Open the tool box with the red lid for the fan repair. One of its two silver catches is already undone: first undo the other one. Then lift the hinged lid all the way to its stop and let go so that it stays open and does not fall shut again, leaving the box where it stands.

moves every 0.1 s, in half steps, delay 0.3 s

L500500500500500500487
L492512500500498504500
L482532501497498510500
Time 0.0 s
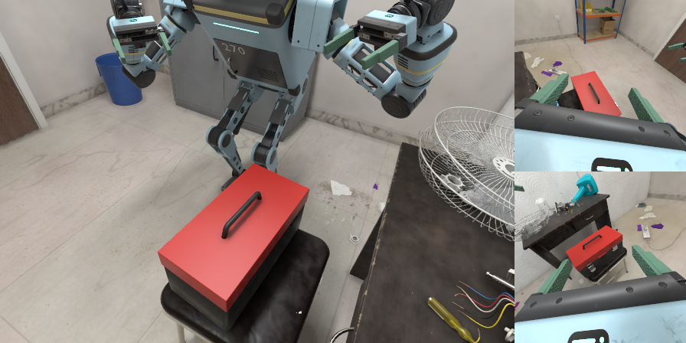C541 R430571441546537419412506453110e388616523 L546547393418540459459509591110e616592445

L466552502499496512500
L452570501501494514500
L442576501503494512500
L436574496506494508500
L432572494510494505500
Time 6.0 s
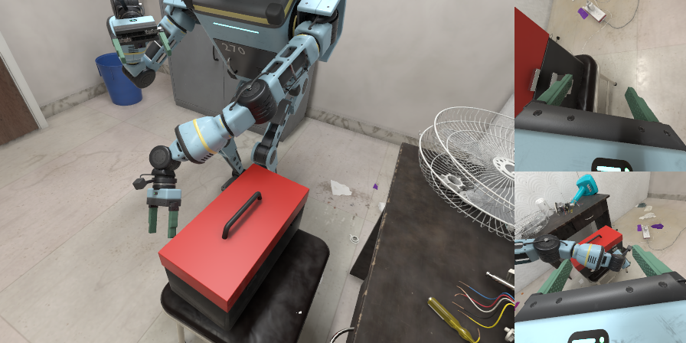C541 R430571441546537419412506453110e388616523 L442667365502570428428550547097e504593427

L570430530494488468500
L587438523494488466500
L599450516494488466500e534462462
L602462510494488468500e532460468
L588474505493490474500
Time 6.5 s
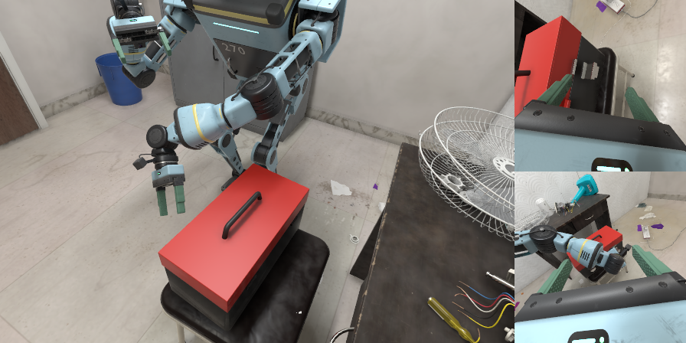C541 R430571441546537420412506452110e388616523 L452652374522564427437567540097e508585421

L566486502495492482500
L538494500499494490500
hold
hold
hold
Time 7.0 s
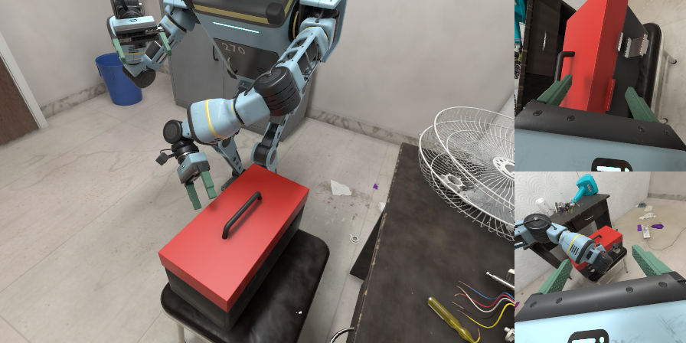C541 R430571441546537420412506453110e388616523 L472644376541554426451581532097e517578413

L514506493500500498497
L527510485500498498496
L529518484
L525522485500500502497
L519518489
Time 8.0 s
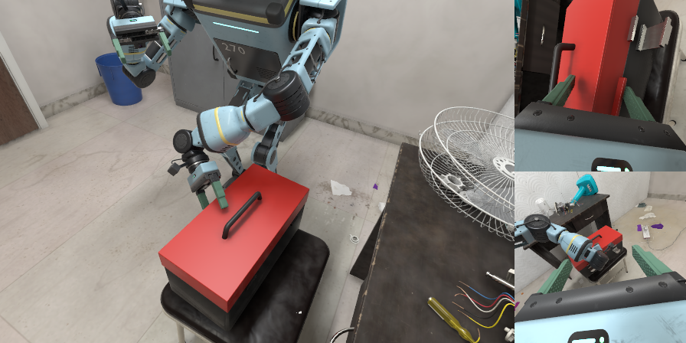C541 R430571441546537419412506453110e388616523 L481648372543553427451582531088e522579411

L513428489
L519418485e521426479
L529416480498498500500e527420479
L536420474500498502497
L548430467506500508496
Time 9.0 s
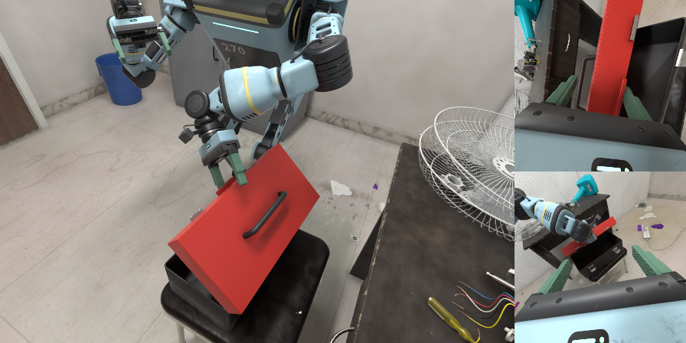C541 R430571441546537420412506452110e388616523 L494616364538561431445575536078e541555402

L569490456509500517497
L567494456509500517500
L567498456511500517497
L564502458511500517500
L562508459509500515497
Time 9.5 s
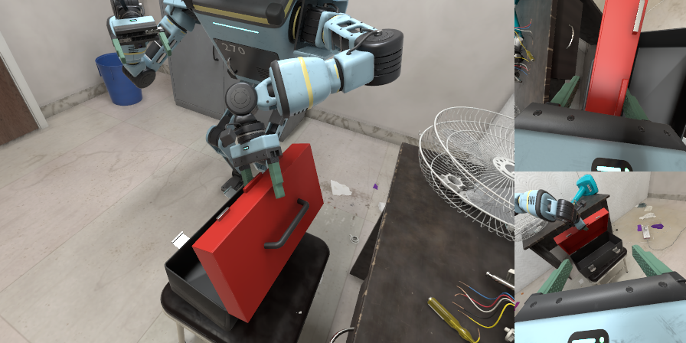C541 R430571441546537420412506452110e388616523 L514611351527573438434561543073e568550403

L558514463509500515500
L552518465509500515497
L548520469509500513500
L537518476507500510497
L527514481504500508500
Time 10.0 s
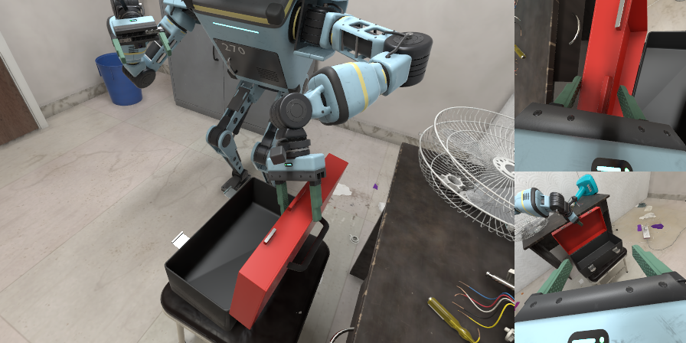C541 R430571441546537420412506453110e388616523 L531613340516582445425546548064e586552408

L517508491502500504497
hold
hold
hold
hold
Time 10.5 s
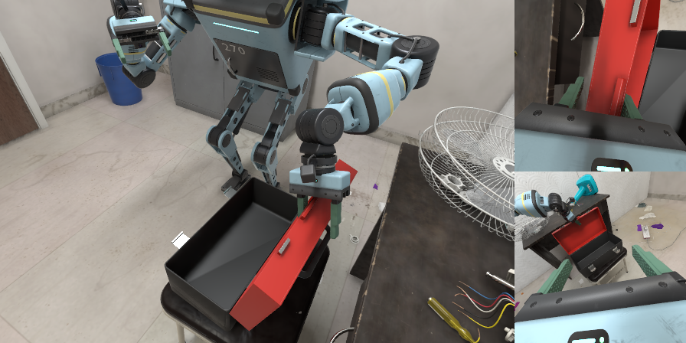C541 R430571441546537420412506453110e388616523 L539617335509586449422538550058e592555411

L500492504500500500540
L497482510500500500540
L497468518498500500534e508482504
L497458526
L494442534496500500500
L494432540494500500500
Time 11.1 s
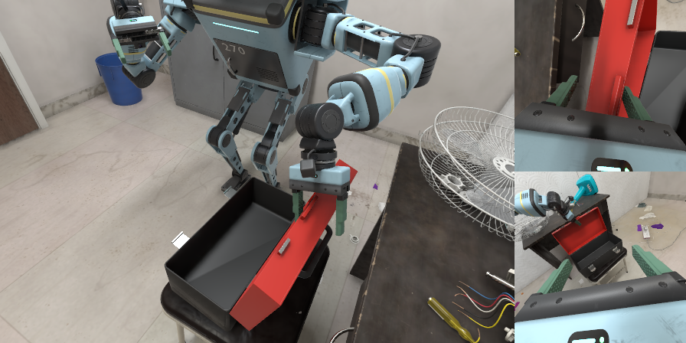C541 R430571441546537420412506453110e388616523 L539615336509586449422538550080e592554412

L494428544490500501500
L492432544488502501500
L494444536488502501500
L497458526490502501500
L497478512494502500500
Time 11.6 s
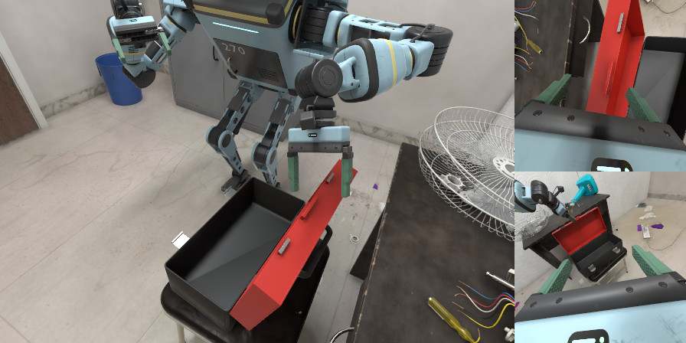C541 R430571441546537420412506453110e388616523 L537599346509583444422540548100e598549416

hold
L500502500500500500500
hold
hold
hold
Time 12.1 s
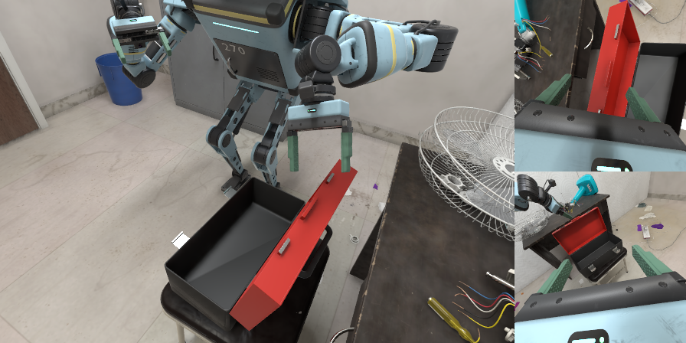C541 R430571441546537420412506453110e388616523 L536589352507578438423544546100e602548418

L500500500
hold
hold
hold
hold
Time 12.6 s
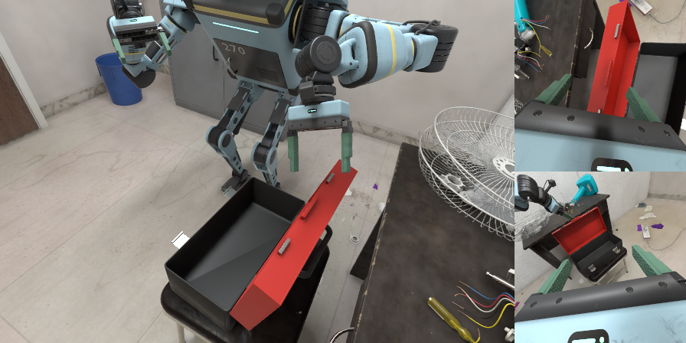C541 R430571441546537420412506453110e388616523 L536589352507578438423544546100e602548418

hold
hold
hold
hold
hold
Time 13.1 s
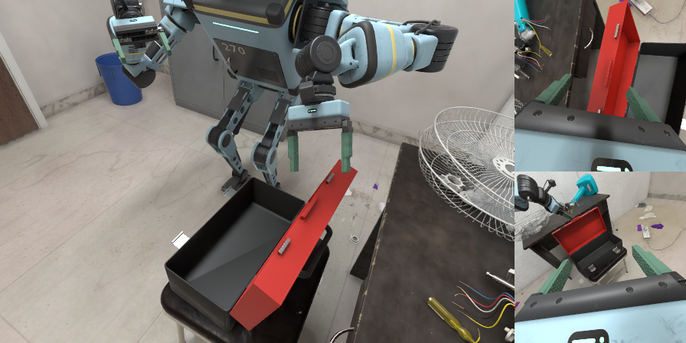C541 R430571441546537419412506453110e388616523 L536589352507578438423544546100e602548418

done
